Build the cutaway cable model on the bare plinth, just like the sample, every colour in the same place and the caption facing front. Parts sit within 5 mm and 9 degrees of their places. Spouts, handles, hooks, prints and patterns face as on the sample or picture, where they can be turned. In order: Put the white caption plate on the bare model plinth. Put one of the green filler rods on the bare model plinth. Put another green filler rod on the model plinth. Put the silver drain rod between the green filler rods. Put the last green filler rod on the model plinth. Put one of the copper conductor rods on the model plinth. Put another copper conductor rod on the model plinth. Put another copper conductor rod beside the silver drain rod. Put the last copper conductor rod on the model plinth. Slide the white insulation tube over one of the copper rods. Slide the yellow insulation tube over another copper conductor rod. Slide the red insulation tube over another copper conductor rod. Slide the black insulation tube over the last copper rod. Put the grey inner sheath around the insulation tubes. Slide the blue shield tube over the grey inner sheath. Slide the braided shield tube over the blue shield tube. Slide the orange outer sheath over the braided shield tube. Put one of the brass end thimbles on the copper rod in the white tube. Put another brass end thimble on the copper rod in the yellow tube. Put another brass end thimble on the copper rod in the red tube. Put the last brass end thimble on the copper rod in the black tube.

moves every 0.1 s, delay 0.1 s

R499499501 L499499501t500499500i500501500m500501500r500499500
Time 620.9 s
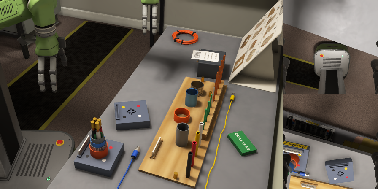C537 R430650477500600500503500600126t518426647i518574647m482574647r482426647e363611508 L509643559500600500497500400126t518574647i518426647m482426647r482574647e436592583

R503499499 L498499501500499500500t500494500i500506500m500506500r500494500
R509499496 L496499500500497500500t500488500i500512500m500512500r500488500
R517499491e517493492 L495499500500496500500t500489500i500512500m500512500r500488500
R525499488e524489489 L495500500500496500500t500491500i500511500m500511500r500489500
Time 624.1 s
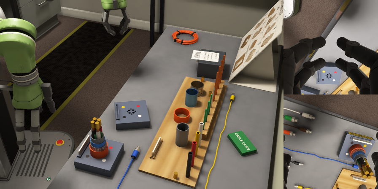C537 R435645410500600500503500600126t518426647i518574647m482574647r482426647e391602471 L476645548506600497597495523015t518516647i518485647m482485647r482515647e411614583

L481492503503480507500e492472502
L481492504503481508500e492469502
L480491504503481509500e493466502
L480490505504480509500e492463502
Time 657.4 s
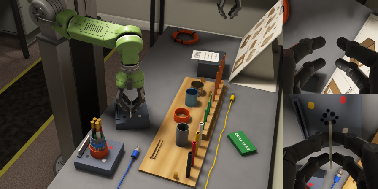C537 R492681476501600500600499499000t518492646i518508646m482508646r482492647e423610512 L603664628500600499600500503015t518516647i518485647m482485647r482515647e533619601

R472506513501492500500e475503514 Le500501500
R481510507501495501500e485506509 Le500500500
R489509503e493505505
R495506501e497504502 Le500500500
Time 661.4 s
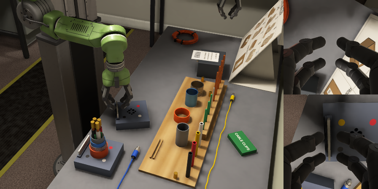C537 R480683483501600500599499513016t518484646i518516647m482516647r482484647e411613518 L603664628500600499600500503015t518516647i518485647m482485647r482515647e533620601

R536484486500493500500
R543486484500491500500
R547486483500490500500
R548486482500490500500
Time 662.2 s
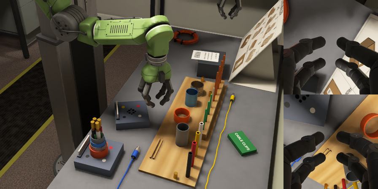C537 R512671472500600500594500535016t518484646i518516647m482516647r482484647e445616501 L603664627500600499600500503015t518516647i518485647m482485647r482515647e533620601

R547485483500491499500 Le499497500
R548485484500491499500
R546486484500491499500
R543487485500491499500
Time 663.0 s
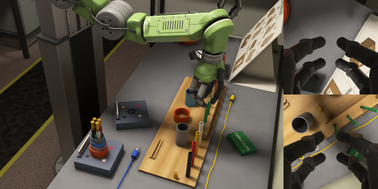C537 R551660459499600501581500558016t518484646i518516647m482516647r482484647e481606487 L603664628500600499600500503015t518516647i518485647m482485647r482515647e532619601

R504510498500499499500
R500506499
R498503499
hold
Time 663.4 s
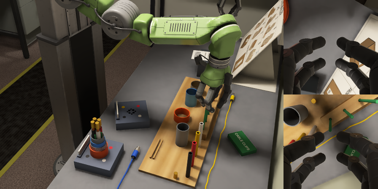C537 R556664457500600500579500561016t518484646i518516647m482516647r482484647e484605485 L603664628500600499600500503015t518516647i518485647m482485647r482515647e532619601

hold
hold
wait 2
R499498500
hold
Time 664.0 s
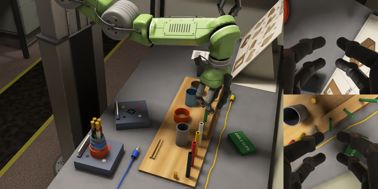C537 R556664457500600500579500561016t518484646i518516647m482516647r482484647e484606485 L603664628500600499600500503015t518516647i518485647m482485647r482515647e533619601

hold
R498500500
hold
R498502500
R498506500
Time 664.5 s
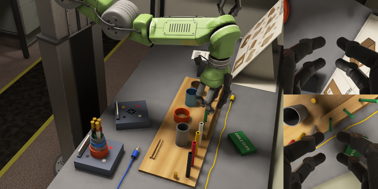C537 R556664457500600500579500561016t518484646i518516647m482516647r482484647e484606485 L603664628500600499600500503015t518516647i518485647m482485647r482515647e533619601

R498511500
R498514500
R499513500
R499510500
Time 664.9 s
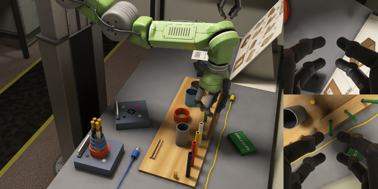C537 R556669457500600500579500561016t518484646i518516647m482516647r482484647e484607486 L603664628500600499600500503015t518516647i518485647m482485647r482515647e533619601

R498506500
hold
hold
hold
Rt500504500i500495500m500495500r500505500
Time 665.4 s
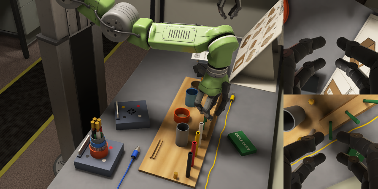C537 R556671457500600500579500561016t518484646i518516647m482516647r482484647e484608486 L603664628500600499600500503015t518516647i518485647m482485647r482515647e533619601

hold
Rt500504500i500495500m500495500r500505500
Rt500504500i500495500m500495500r500506500
Rt500504500i500495500m500495500r500505500
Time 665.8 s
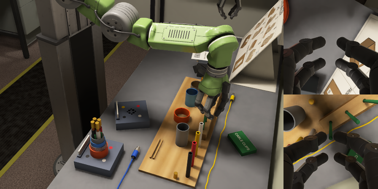C537 R556671457500600500579500561008t518488646i518512647m482512647r482488647e484608486 L603664628500600499600500503015t518516647i518485647m482485647r482515647e533619601

Rt500504500i500495500m500495500r500506500
Ri500497500m500494500r500505500
Rt500503499i500495498m500496498r500504498
R499498500i500495497
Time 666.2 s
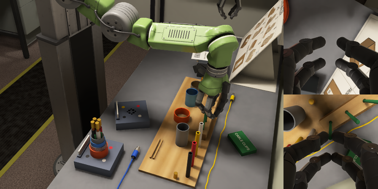C537 R556671457500600500579500561002t518490647i518509647m482507647r482493647e484608486 L603664628500600499600500503015t518516647i518485647m482485647r482515647e533619601

R499495499t500504498i500493497m500495497r500505497
R499488499m500495498r500505498
R498481500
R497475501500499500500
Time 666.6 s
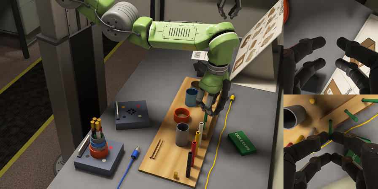C537 R556668457500600500579500561001t518491647i518508647m482507646r482494646e484607486 L603664628500600499600500503015t518516647i518485647m482485647r482515647e533619601

R494473503500497500500e499496501
R489477506500494500500e495501503
R484486508500490500500
R479494511500486501500
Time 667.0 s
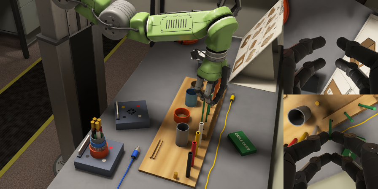C537 R554659458501600500576500564001t518491647i518508647m482506646r482494646e482606487 L603664628500600499600500503015t518516647i518485647m482485647r482515647e533619601

R475498514501484501500
R472499516501482501500
R471500516500481500500
R470500517500481500500
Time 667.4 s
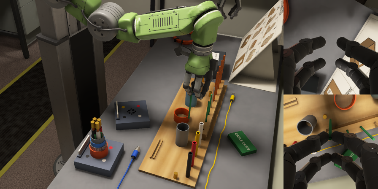C537 R545657464500600500560500580001t518491647i518508647m482506646r482494646e473610491 L603664628500600499600500503015t518516647i518485647m482485647r482515647e533619601

R470500517500482501500
R471499517500482501500
R471500516501481501500
R470500517501481501500
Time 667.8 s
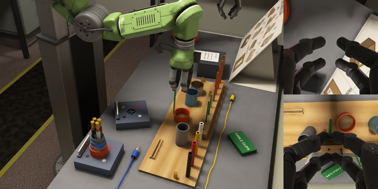C537 R533657471500600499536500593001t518491647i518508647m482506646r482494646e461613496 L603664628500600499600500503015t518516647i518485647m482485647r482515647e533619601

R470500517501481500500
R469500517500481500500
R469500517500481500500
R469500517500481501500
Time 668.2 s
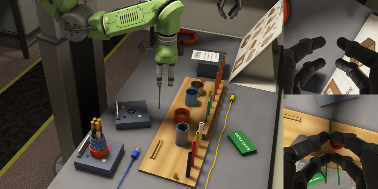C537 R520657478501600500509500600001t518491647i518508647m482506646r482494646e449615501 L603664628500600499600500503015t518516647i518485647m482485647r482515647e533619601

R469500517501482501500
R470500516501482501500
R470501516500482501500
R473501515500484500500
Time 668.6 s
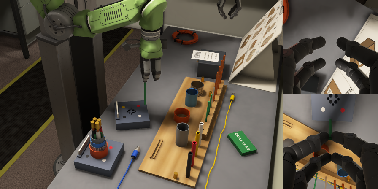C537 R506657486500600500478500598001t518491647i518508647m482506646r482494646e436616504 L603664628500600499600500503015t518516647i518485647m482485647r482515647e533619601

R476501512500486500500
R481502509501489500500
R484505508501491501500
R489507506500494501500
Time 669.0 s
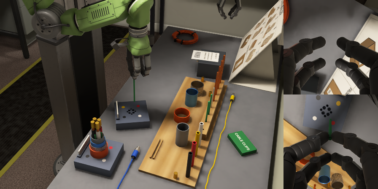C537 R498658491500600500462500592001t518491647i518508647m482506646r482494646e425616507 L603664628500600499600500503015t518516647i518485647m482485647r482515647e533619601

R492507503500496500500
R495505501500498500500
R496503501
hold
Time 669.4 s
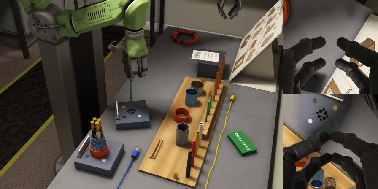C537 R495660493500600500455500589001t518491647i518508647m482506646r482494646e422617507 L603664628500600499600500503015t518516647i518485647m482485647r482515647e533619601

hold
hold
R498502497501499499500
R499505494
R499506493
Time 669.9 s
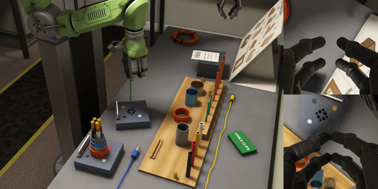C537 R495661493500600500455500589001t518491647i518508647m482506646r482494646e421617507 L603664628500600499600500503015t518516647i518485647m482485647r482515647e533619601

R499506494
R498506496
R499506498
R498505500
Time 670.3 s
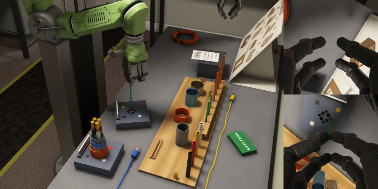C537 R495663491500600501455499589001t518491647i518508647m482506646r482494646e422618508 L603664628500600499600500503015t518516647i518485647m482485647r482515647e533619601

R498504500
R499504500
R499504499
hold
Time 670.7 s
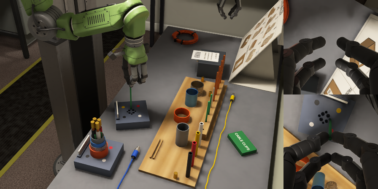C537 R495666491500600501455500589001t518491647i518508647m482506646r482494646e421619508 L603664628500600499600500503015t518516647i518485647m482485647r482515647e533619601

hold
hold
R498502500
R498505500
R499507500
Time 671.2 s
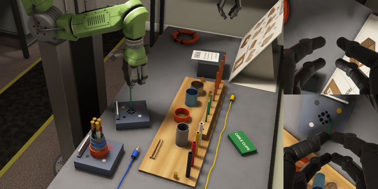C537 R495667490500600501455499589001t518491647i518508647m482506646r482494646e421619508 L603664628500600499600500503015t518516647i518485647m482485647r482515647e533619601

R499508500
R498508500
R498507499
R498506499
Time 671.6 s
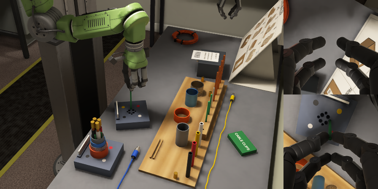C537 R495670491500600501455499589001t518491647i518508647m482506646r482494646e421620508 L603664628500600499600500503015t518516647i518485647m482485647r482515647e533619601

R499505500
R499503500
hold
hold
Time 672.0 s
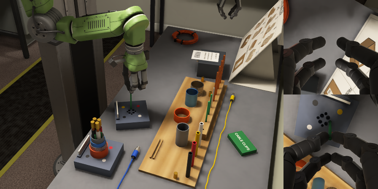C537 R495672491500600501455500589001t518491647i518508647m482506646r482494646e421620508 L603664628500600499600500503015t518516647i518485647m482485647r482515647e533619601

hold
Rt500502499i500497499m500498499r500502499
Rt500499500i500499500m500499500r500501500
Ri500501500m500501500r500499500
Rt500498500i500502500m500502500r500498500
Rt500498500i500503500m500503500r500497500
Rt500497500i500503500m500503500r500497500
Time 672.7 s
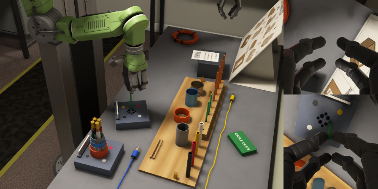C537 R495672491500600501455500589005t518489647i518510647m482508647r482492647e420620508 L603664628500600499600500503015t518516647i518485647m482485647r482515647e533619601

Rt500495500i500507500m500508500r500492500
hold
Rr500494500
hold
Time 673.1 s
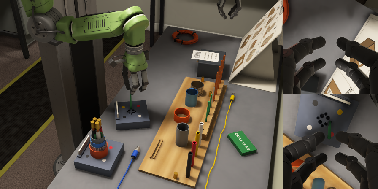C537 R495672491500600501455500589015t518484647i518515647m482514646r482486647e420620508 L603664628500600499600500503015t518516647i518485647m482485647r482515647e533619601

hold
hold
R498497499
R498493499
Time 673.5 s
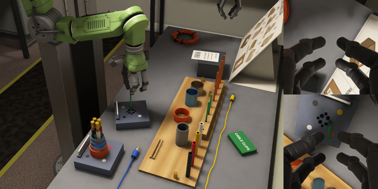C537 R495672491500600501455500589017t518483647i518517647m482516647r482484647e420620508 L603664628500600499600500503015t518516647i518485647m482485647r482515647e533619601

R500487499500501500500
R504481498500503500500
R509481497500506500500
R515486494500509500500
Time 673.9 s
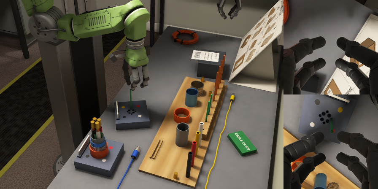C537 R496666490500600500457500590017t518483647i518517647m482516647r482484647e422619508 L603664628500600499600500503015t518516647i518485647m482485647r482515647e533619601

R522491492500513500500
R527495489500516500500
R530496488500518500500
R531497488500518500500
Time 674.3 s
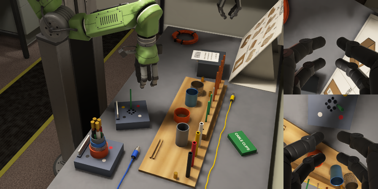C537 R505663487500600501473499596017t518483647i518517647m482516647r482484647e432618505 L603664628500600499600500503015t518516647i518485647m482485647r482515647e533619601

R531497488500518499500
R530497488499519499500
R530496488499519499500
R530496489500518499500
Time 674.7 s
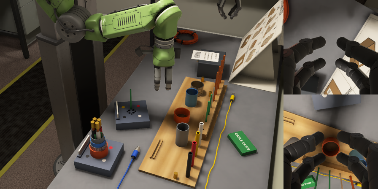C537 R520662481500600500503500600017t518483647i518517647m482516647r482483647e446617502 L603664628500600499600500503015t518516647i518485647m482485647r482515647e533619601

R530497489500518499500
R530497488500519499500
R530497488500519499500e531495491
R529496488500518500500e531494491
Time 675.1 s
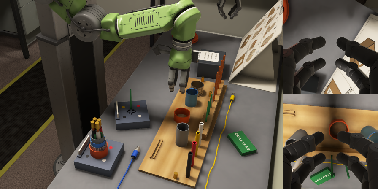C537 R533661477500600500530500595017t518483647i518517647m482516647r482483647e459614498 L603664628500600499600500503015t518516647i518485647m482485647r482515647e533619601

R528496489499518500500e530492491
R529496489499518499500e529490491
R529497489500518499500e528490491 Le501499500
R528497489500518499500
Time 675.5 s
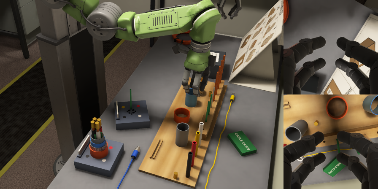C537 R545660472499600500551500586017t518483647i518517647m482516647r482483647e472611494 L603664628500600499600500503015t518516647i518485647m482485647r482515647e533620601

R525497490500517499500
R522499491500515499500
R518504493499512499500
R512510495499509499500
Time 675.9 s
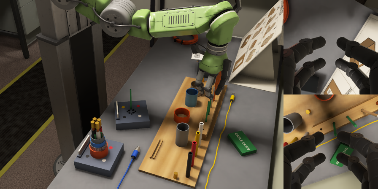C537 R557659468500600500573500569017t518483647i518517647m482516647r482483647e483606490 L603664628500600499600500503015t518516647i518485647m482485647r482515647e533619601

R506511497500505499500
R501508499500502499500
R499505500
hold
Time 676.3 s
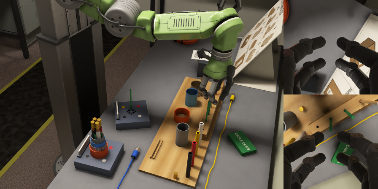C537 R560664467500600500577500564017t518483647i518517647m482516647r482483647e486605489 L603664628500600499600500503015t518516647i518485647m482485647r482515647e533620601

hold
hold
R499504500
R499509500
R498513500
